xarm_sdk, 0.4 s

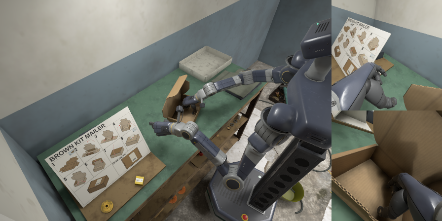R 540 7 847, 0 1 -100, 94 35 1, 38, tips 15 10 124, 15 83 125, 6 43 74, -10 41 66, -21 39 60. L 588 268 980, 58 -53 -62, -69 -72 -4, 44, tips 15 -6 125, 15 -87 126, 6 -44 75, -10 -40 66, -22 -39 60. Base. Camera 159 822 1840, 38 -56 -74, -83 -55 -1
right.set_servo_cartesian([540.0, 6.5, 847.2, 179.7, -0.3, 110.2])
right.set_gripper_position(337)
right.move_thumb(15.3, 9.8, 124.4)
right.move_index(15.0, 82.5, 125.4)
right.move_middle(6.3, 43.3, 74.3)
right.move_ring(-10.3, 40.5, 66.2)
right.move_little(-21.1, 39.4, 59.7)
left.set_servo_cartesian([587.9, 267.8, 979.6, -175.9, -51.8, -47.3])
left.set_gripper_position(392)
left.move_thumb(15.2, -6.2, 124.8)
left.move_index(15.2, -87.0, 125.6)
left.move_middle(6.5, -43.8, 74.5)
left.move_ring(-9.5, -40.2, 65.7)
left.move_little(-21.6, -38.8, 59.8)
base.move(0.0, 0.0, 0.0)

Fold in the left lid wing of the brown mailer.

right.set_servo_cartesian([538.7, 5.5, 834.8, 180.1, 0.0, 110.2])
right.set_gripper_position(329)
right.move_thumb(15.2, 12.6, 124.5)
right.move_index(16.0, 86.4, 125.5)
right.move_middle(6.3, 43.3, 74.4)
right.move_ring(-10.4, 40.6, 66.2)
right.move_little(-20.9, 38.7, 59.8)
left.set_servo_cartesian([619.4, 279.9, 978.3, -180.4, -57.5, -28.4])
left.move_thumb(15.1, -6.1, 124.8)
left.move_index(15.3, -87.0, 125.6)
left.move_middle(6.5, -43.8, 74.8)
left.move_ring(-9.6, -40.3, 64.9)
left.move_little(-21.3, -38.8, 59.4)
base.move(0.0, -0.1, 0.0)
